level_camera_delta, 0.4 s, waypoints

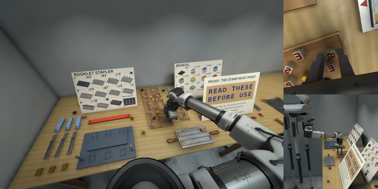R 178 579 372, 0 100 0, 8 0 -100, 28. Base. Camera 1418, 0 69 73, 100 0 0

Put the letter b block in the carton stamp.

R500512500 B500500500
